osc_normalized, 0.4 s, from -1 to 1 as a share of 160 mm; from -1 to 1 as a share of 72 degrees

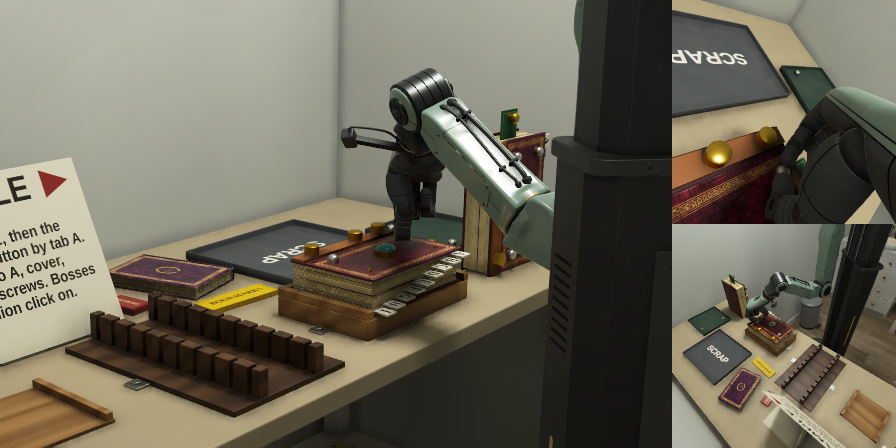R 466 141 84, 1 1 -100, 97 -26 1, 2, tips 22 39 128, 24 68 131, 8 54 76, -13 51 68. Base. Camera -1107 548 535, 95 -18 -26, -19 -98 1

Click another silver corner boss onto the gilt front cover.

[0.001, 0.000, -0.063, 0.000, 0.000, 0.000, 1.00, 0.000, 0.000, 0.000, 0.000, 0.000, 0.000, 0.000, 0.000, 0.000, 0.000, 0.000, 0.000, 0.000, 0.000, 0.000]
